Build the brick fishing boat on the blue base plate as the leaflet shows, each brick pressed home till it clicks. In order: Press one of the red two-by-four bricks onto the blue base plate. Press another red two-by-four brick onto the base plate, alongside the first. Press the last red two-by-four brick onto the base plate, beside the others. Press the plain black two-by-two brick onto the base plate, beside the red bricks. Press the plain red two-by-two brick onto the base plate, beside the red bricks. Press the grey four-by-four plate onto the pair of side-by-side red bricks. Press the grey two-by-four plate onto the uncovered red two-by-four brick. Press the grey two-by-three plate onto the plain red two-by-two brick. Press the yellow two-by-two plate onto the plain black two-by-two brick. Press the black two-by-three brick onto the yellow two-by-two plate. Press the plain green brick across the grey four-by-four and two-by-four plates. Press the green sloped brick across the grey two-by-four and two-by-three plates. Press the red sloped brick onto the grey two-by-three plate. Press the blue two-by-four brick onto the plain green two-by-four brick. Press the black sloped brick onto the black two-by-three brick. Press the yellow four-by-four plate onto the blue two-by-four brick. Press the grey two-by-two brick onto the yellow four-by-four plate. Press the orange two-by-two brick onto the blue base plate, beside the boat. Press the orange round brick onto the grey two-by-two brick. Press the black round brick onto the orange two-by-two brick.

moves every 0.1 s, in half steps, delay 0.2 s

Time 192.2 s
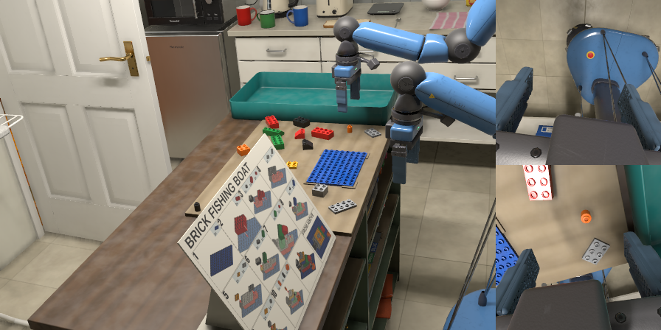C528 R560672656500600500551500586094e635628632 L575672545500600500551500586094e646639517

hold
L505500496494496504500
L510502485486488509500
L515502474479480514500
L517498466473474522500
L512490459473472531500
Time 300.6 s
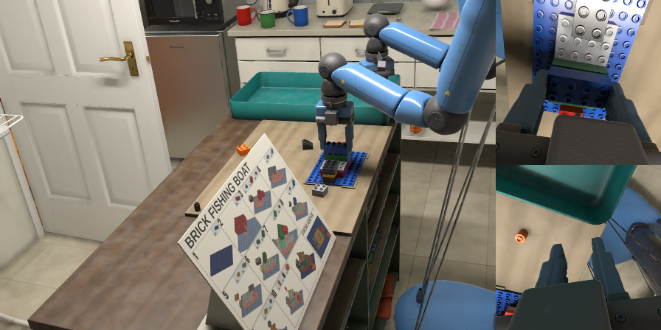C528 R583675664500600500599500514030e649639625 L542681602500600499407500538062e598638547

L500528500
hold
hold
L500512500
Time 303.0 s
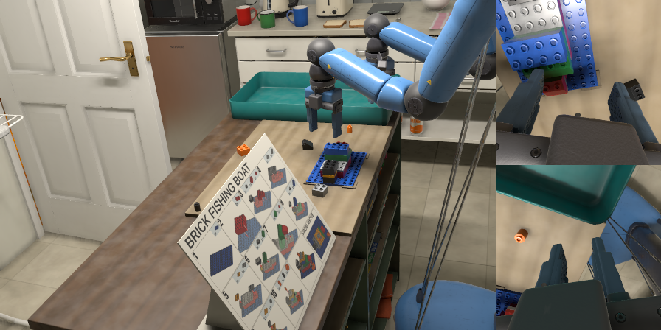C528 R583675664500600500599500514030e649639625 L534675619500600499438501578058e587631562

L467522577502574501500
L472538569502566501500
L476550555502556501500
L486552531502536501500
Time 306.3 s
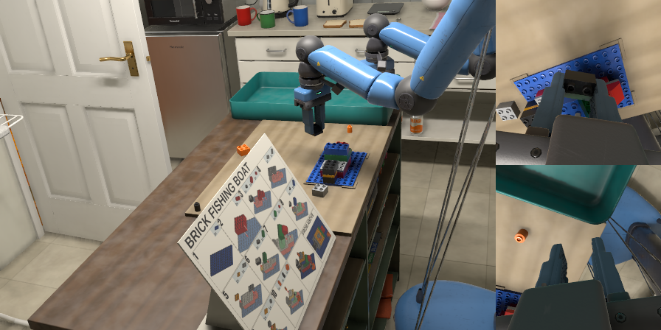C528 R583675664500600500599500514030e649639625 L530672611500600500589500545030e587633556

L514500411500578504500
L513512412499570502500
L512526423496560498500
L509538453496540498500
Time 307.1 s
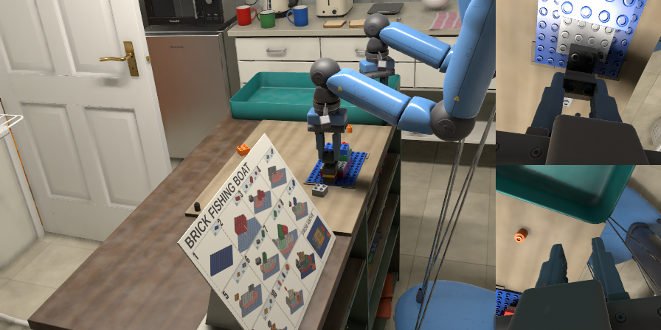C528 R583675664500600500599500514030e649639625 L534680583500600500593500463030e599640541

hold
L502500501
L503502504503500499500
L501504503
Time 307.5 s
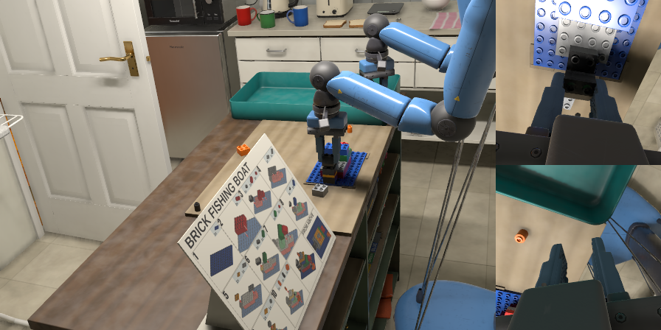C528 R583675664500600500599500514030e649639625 L534680583500600500593500463030e599640541

L499504502
L500504500
L500506500
L501510498
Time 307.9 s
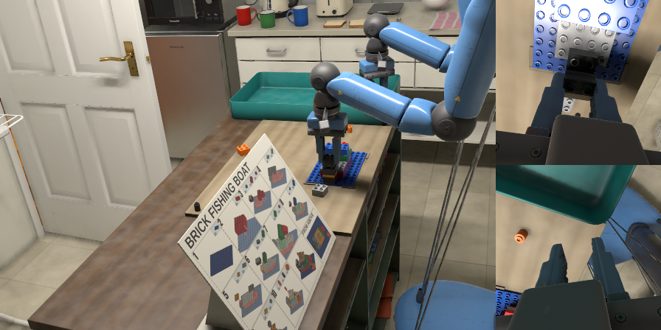C528 R583675664500600500599500514030e649639625 L534681584500600501593500463030e599640540

L500512500
L500516500
L500520500
hold
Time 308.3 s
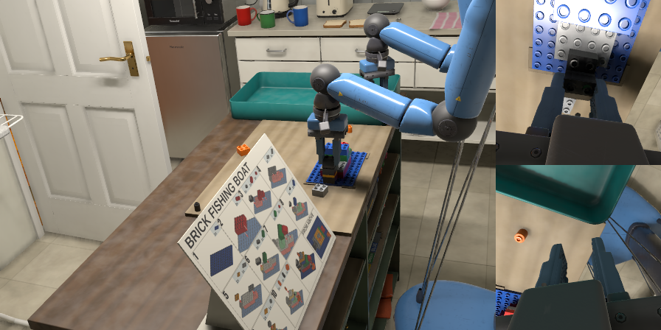C528 R583675664500600500599500514030e649639625 L534682584500600501593501463030e600640540

hold
L500510500
L500504500
L500502500
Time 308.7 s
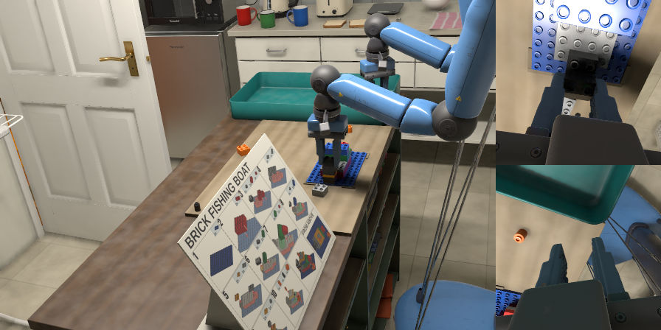C528 R583675664500600500599500514030e649639625 L534682584500600501593500463030e599640540

hold
hold
L500502500500500500510
L500502500500500500509
hold
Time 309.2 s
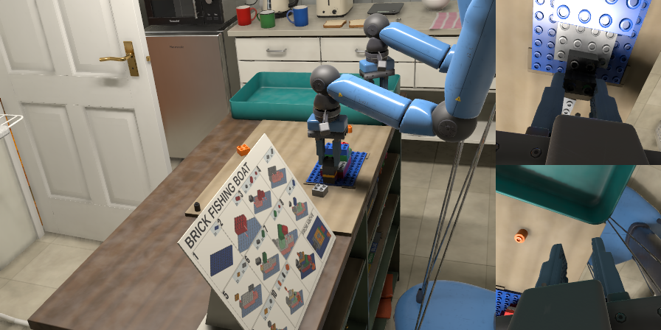C528 R583675664500600500599500514030e649639625 L534682584500600501593500463030e600640540

hold
L500498500
L500482500
L499466497500498500537
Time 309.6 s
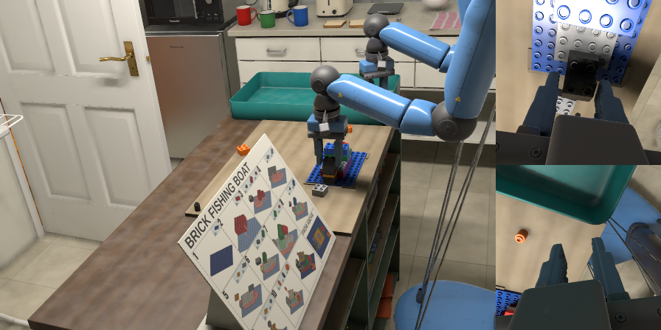C528 R583675664500600500599500514030e649639625 L534682584500600501593500463040e600640540

L489460487500486500500
L475462474499468502500
L456474455499450502500
L445490440500438500500
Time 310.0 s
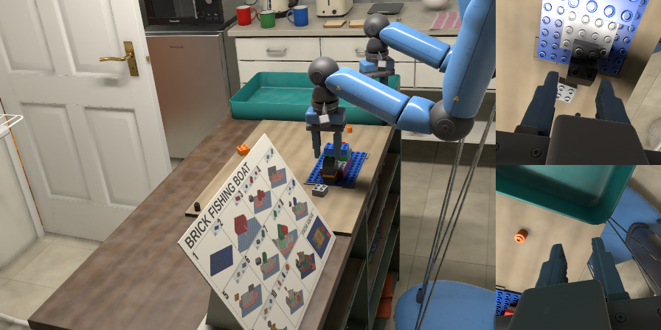C528 R583675664500600500599500514030e649639625 L532674581499600501597501474057e597639541

L451498446500448500500
L466500462498466499500
L481498481498484499500
L494498495
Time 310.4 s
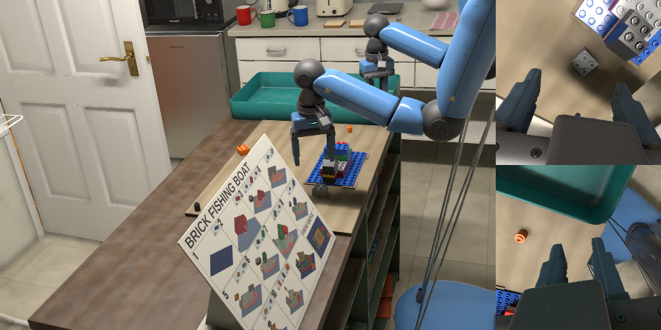C528 R583675664500600500599500514030e649639625 L522673570500600500599500512077e592638540

hold
hold
B500501499
B501507489
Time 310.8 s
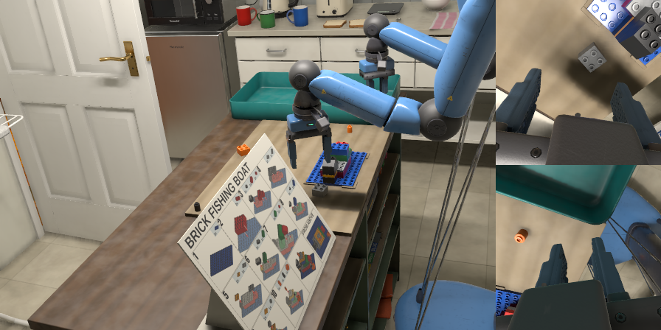C528 R583675664500600500599500514030e649639625 L521673569500600500599500513077e591638540

B503519472
B505532456
B507540446
B508542442
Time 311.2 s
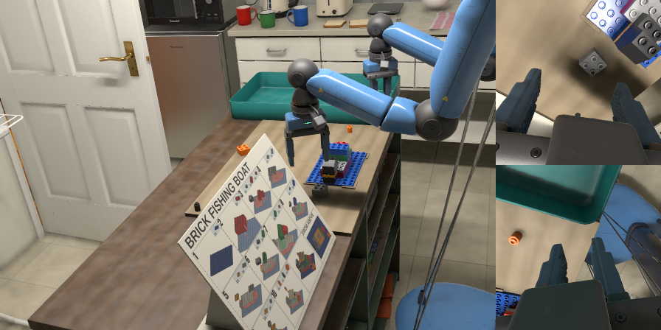C528 R588675662500600499600500507030e650639617 L518673573499600499600501505077e586638537

B507539447
B505530459
B503516476
hold
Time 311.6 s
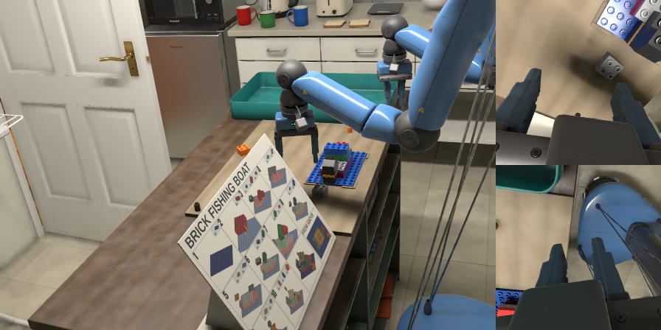C528 R594674651500600500600500491030e650639599 L512673573500600501599500490077e574638530

L506498510
hold
hold
hold
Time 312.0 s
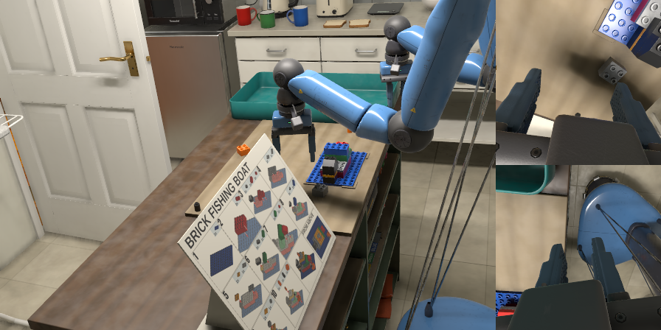C528 R596675653500600499599500489030e650639599 L512673577500600500599500488077e573638530

hold
hold
hold
hold
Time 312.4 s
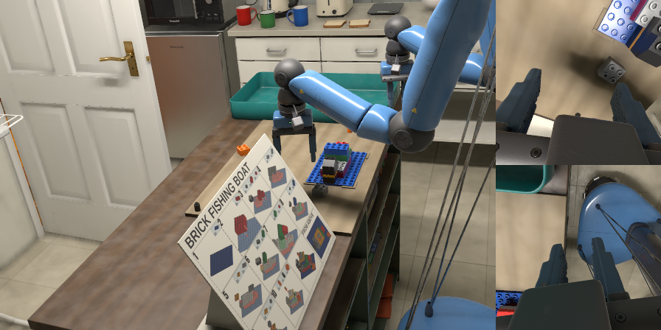C528 R595675651500600500599500490030e650639598 L512673575500600500599500488077e573638530

hold
L480504499
L456510498
L427518498
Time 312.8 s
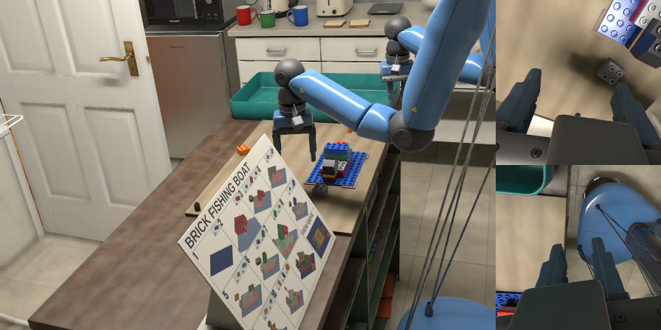C528 R596675652500600500599500490030e650639598 L510673576499600500599500488077e572638530

L405524501
L394526502
L390526500
L394532500
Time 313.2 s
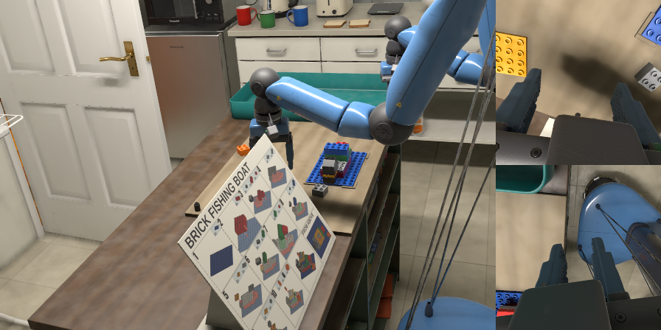C528 R596675652500600500599500490030e650639598 L491679575500600500599500488077e559632535

L406538499
L436538498
L466534501
L488522501
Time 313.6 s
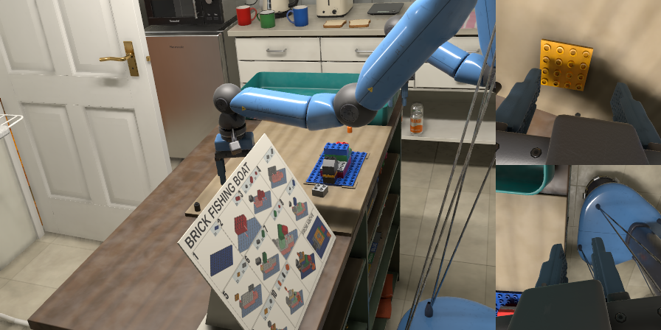C528 R596675652500600500599500490030e650639598 L471687575500600500599500488077e543621540

hold
hold
hold
L500500500
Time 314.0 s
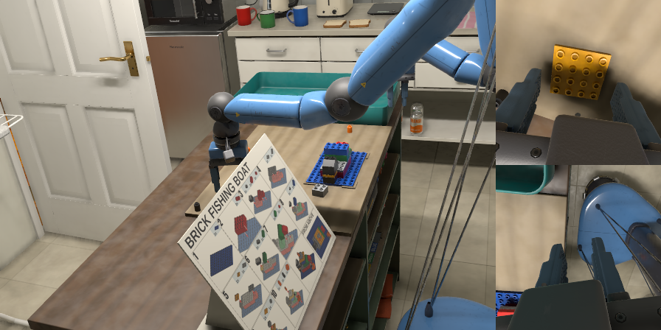C528 R596675652500600500599500490030e650639598 L470689575500600500599500488077e541620540

hold
L499508502
L499524502
L499532502
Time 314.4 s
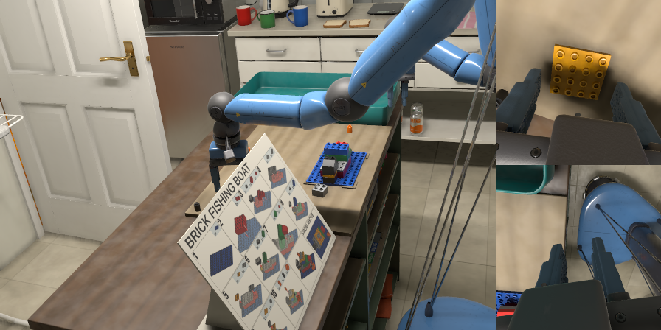C528 R596675652500600500599500490030e650639598 L470690575500600500599500488077e541620540

L500530500
L500520500500500500460
L500508500500500500460
L500500500500500500460
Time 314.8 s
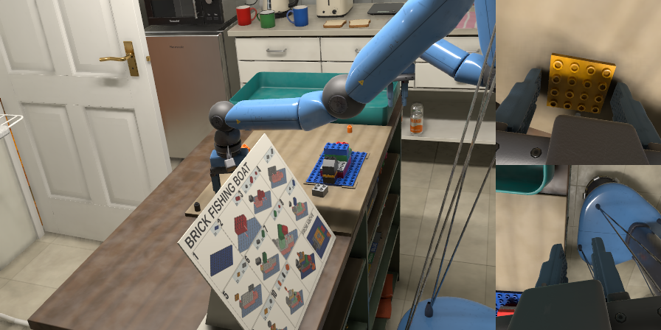C528 R596675652500600500599500490030e650639598 L470697575500600500599500488077e539618541

hold
L501500498500500500460
L500500500500500500490
L504490502500500500490
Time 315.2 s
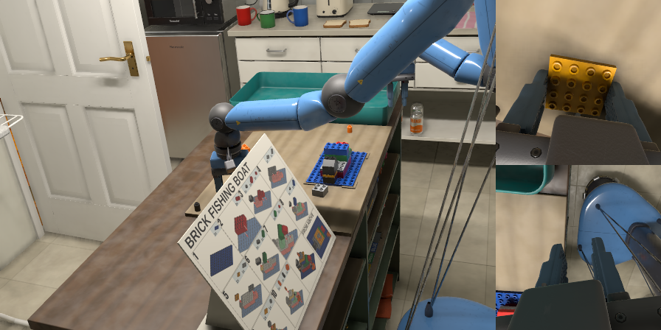C528 R596675652500600500599500490030e650639598 L470697575500600500599500488063e539618541

L507472504500500500490
L529458510500502500500
L562452523500506500500
L592456531500510500500
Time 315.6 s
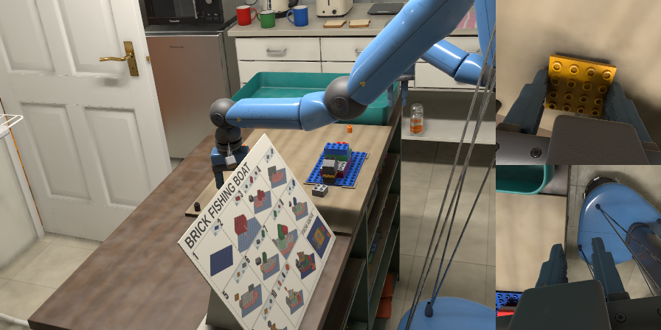C528 R595675652500600500599500490030e650639598 L472691577500600500599500488063e543621541

L605462536500512500500
L610468539499512497500
L610472541499512497500
L610472541501514498500
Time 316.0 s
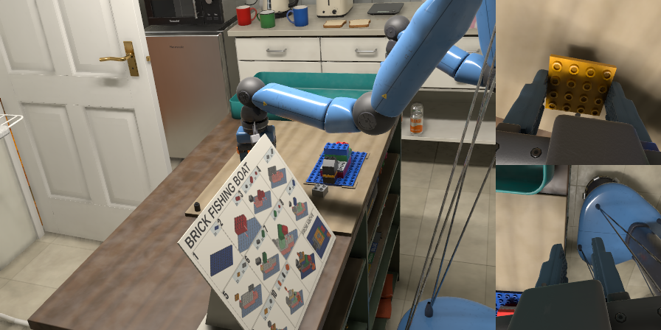C528 R596675652500600500599500490030e650639598 L494683584499600500598501480063e559631539

L610472539501514498500
L612472540499512497500
L611472541498512499500
L610478541500512500500
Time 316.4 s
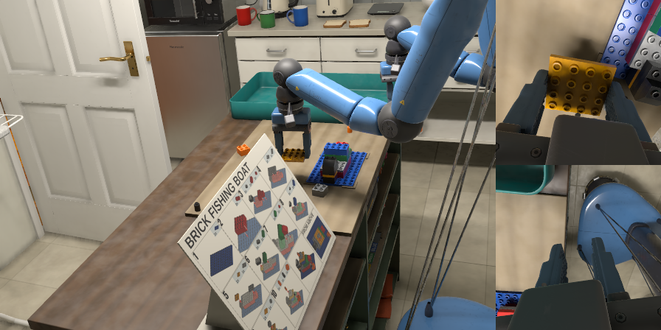C528 R596675652500600500599500490030e650639598 L518676593500600500596500470063e572636537

L602488537501510498500
L580504528501506498500
L547520518501504498500
L520522508
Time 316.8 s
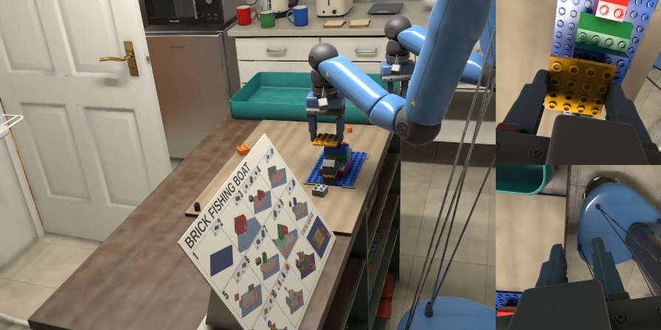C528 R596675652500600500599500490030e650639598 L539674601499600500593501464063e580638536

L505512503
hold
hold
hold
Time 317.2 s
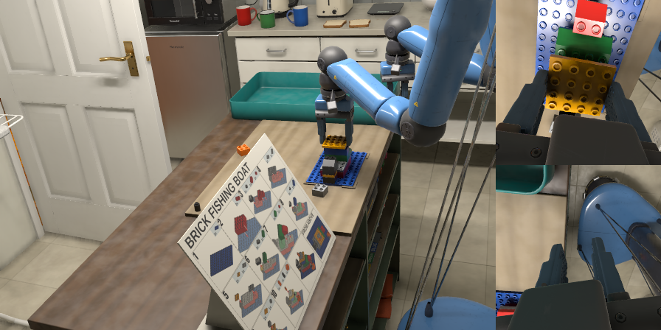C528 R596675652500600500599500490030e650639598 L542677602500600500593500463063e581638536

hold
hold
hold
L498498499
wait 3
L502502501
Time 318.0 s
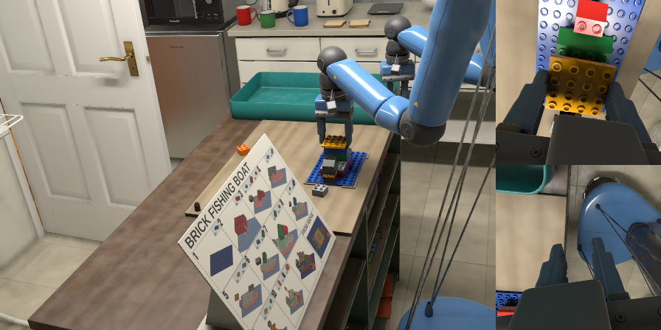C528 R596675652500600500599500490030e650639598 L541677602500600500593500463063e581638536

L504504500
L503506499
L500506500
L500506500
L500506500
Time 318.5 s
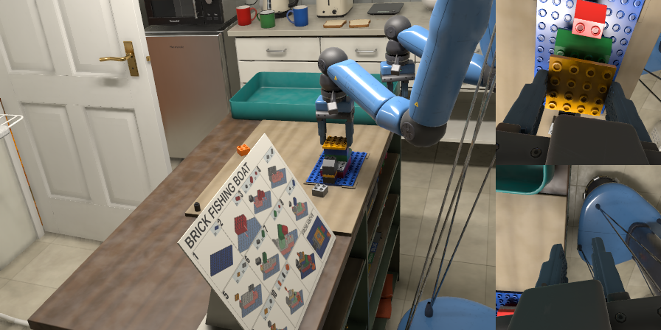C528 R596675652500600500599500490030e650639598 L542678602500600500593500463063e581638535

L501510498
L501516498
L501524498498500499500
L501528498
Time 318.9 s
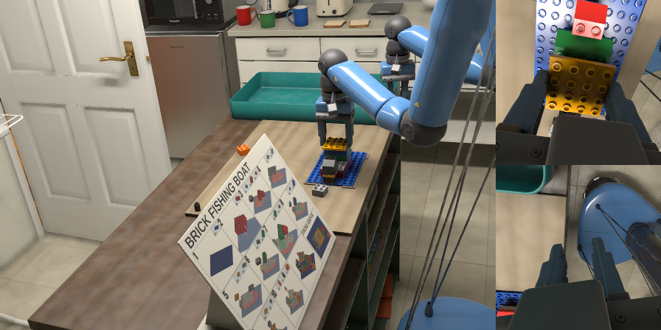C528 R596675652500600500599500490030e650639598 L542678602500600501593501463063e581638535

L500524500
hold
L501514498
L501506498
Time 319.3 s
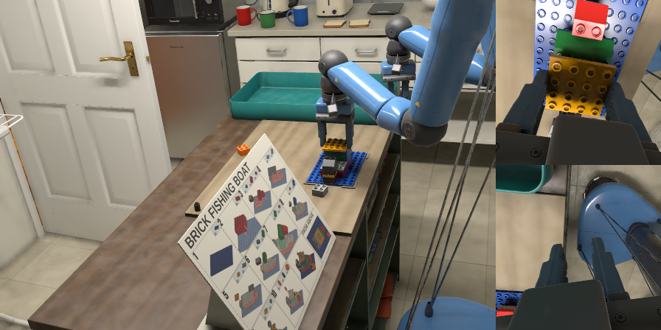C528 R596675651500600500599500490030e650639598 L542679602500600500593500463063e581638536

L501504498
hold
hold
L500504500498500499510
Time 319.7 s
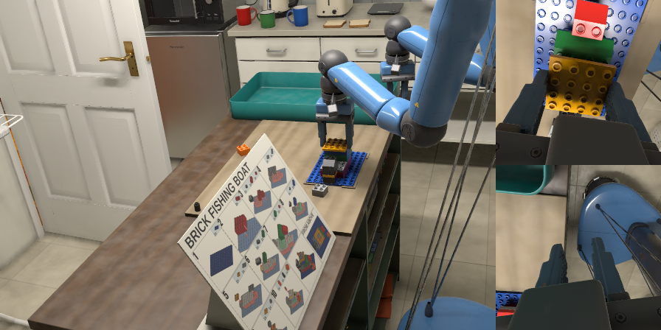C528 R596675652500600500599500490030e650639598 L542679602500600500593500463063e582638535

L500504500498500499509
hold
hold
hold
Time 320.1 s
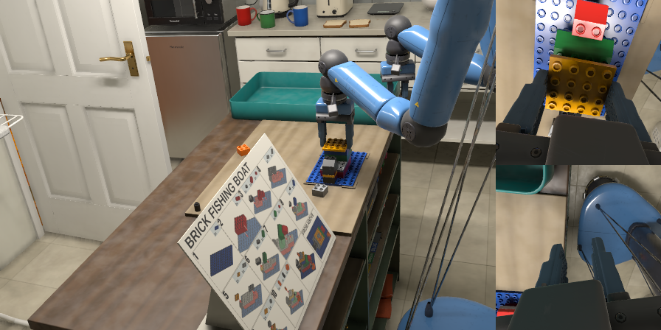C528 R596675652500600500599500490030e650639598 L542679602499600500593500463063e581638535

L500500500
L501496498
L501482498502500501500
L498468495502502501474
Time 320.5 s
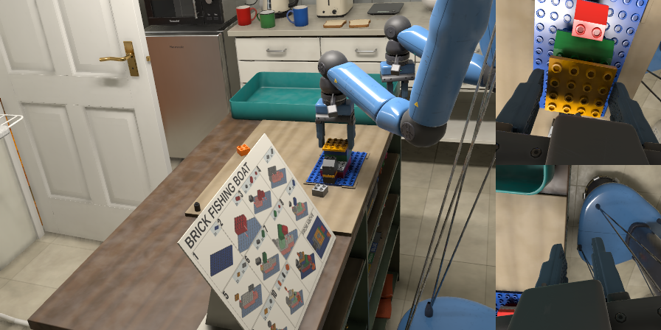C528 R596675652500600500599500490030e650639598 L542679602500600499593500463072e581638535

L484466474504504502500
L470472449505506503500
L459486423503510504500
L452500406501514503500
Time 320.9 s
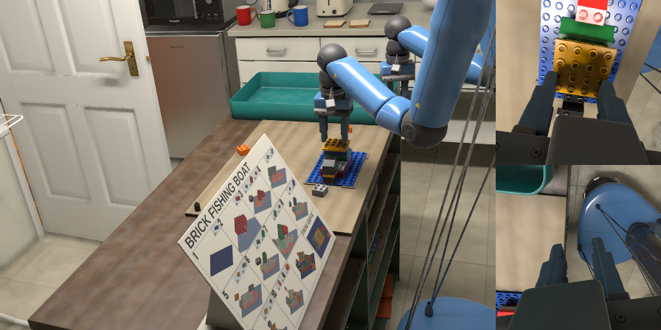C528 R596675652500600500599500490030e650639598 L539673596498600502592502460046e582639532

L451518403498514499500
L457532413495514497500
L468550436495512497500
L480564460496508498500
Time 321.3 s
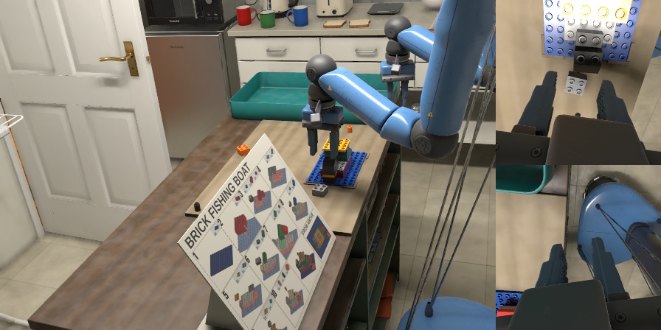C528 R596675652500600500599500490030e650639598 L528676576499600502587502451046e585641523

L491562482
L498548495497502501500
L500526500
L500508500
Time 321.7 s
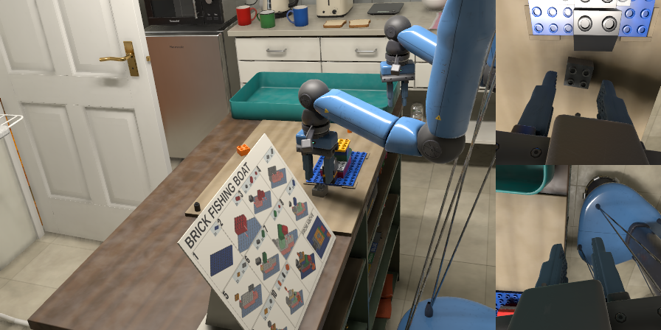C528 R596675652500600500599500489030e650639598 L526688571500600500585500447046e587641520

hold
hold
L502512501
L502522501
L501524498
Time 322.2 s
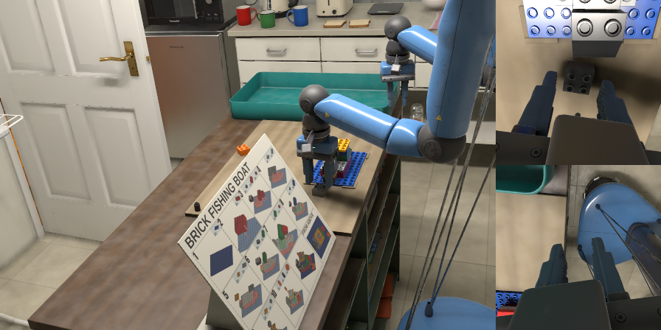C528 R596675652500600500599500490030e650639598 L526690571500600500585500447046e587641520

L498518499502500501460
L500510500500500500460
L500502500500500500460
hold
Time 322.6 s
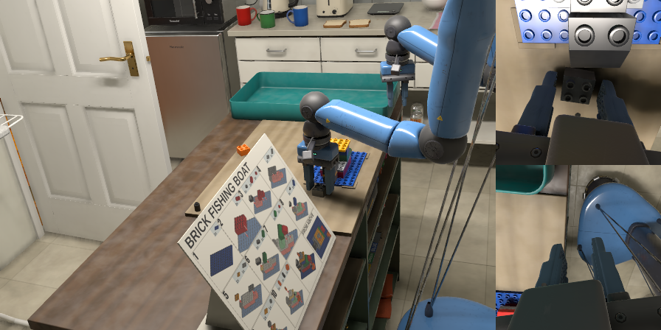C528 R596675652500600500599500490030e650639598 L526695570500600500585500447046e587641520

L500500500500500500461
hold
L500496500
L500478500502500501500
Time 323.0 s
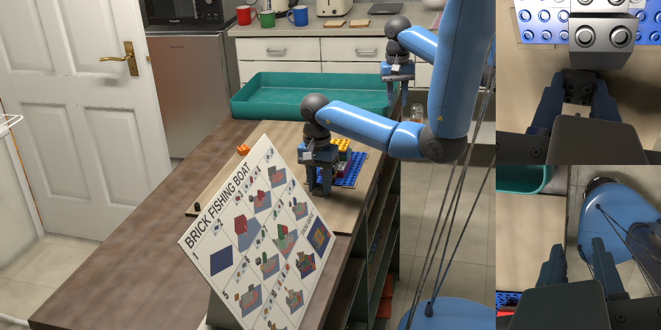C528 R596675652500600500599500490030e650639598 L526695570500600500585500447031e587641520

L499454502503498504500
L502428505503496504500
L507412513504496505500
L515414532506494505500
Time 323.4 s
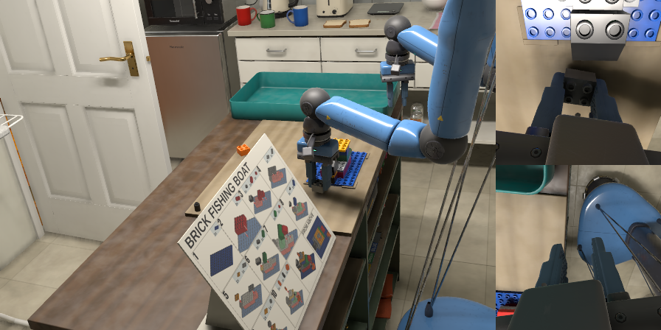C528 R596675652500600500599500490030e650639598 L526688571498600501585502448030e587641520

L524430553507490504500
L539452578506488501500
L547472596504486500500
L553492599502488496500
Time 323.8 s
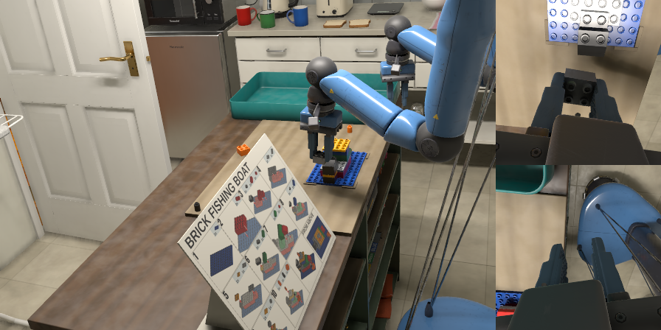C528 R596675652500600500599500490030e650639598 L530670580494600506588508453030e585641524

L550506591499490493500
L534522560493492492500
L519530528488496492500
L507522508492498494500
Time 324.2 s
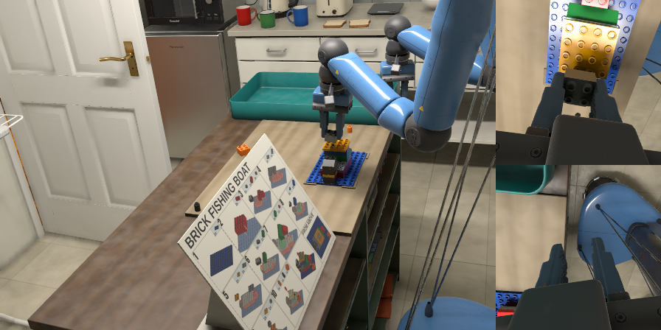C528 R596675652500600500599500490030e650639598 L540669600496600505592505461030e582638535

hold
hold
hold
hold
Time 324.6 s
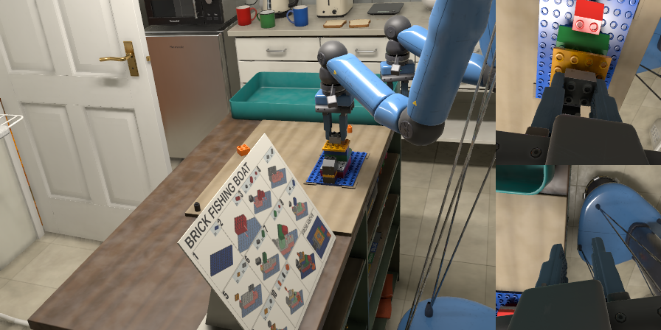C528 R596675652500600500599500490030e650639598 L542673602500600500593500462030e581638537

L502504501
L499508502502500501500
L500508500
L500506500
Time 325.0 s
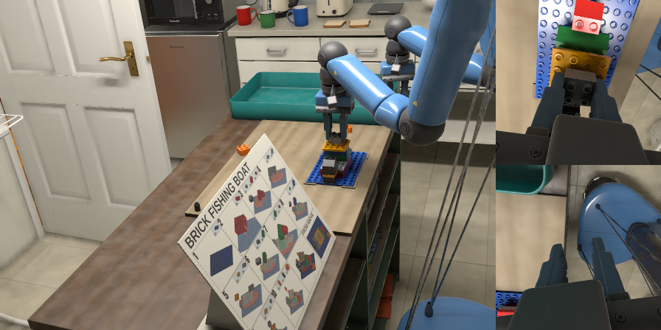C528 R596675652500600500599500490030e650639598 L542674602500600500593500462030e581638536

L500508500
L500512500
L500518500
L500520500
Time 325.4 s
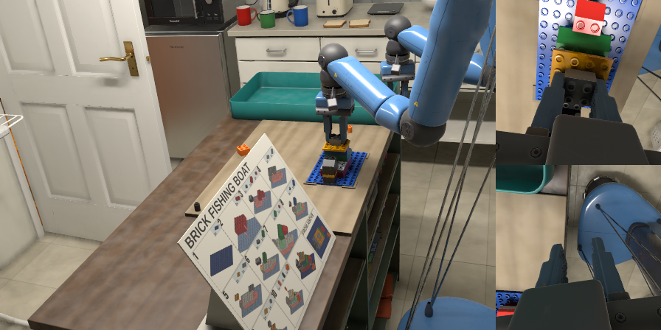C528 R596675652500600500599500490030e650639598 L542675602499600501593501462030e581638536

L500518500
L500518500501500498500
L500512500
L500504500
hold
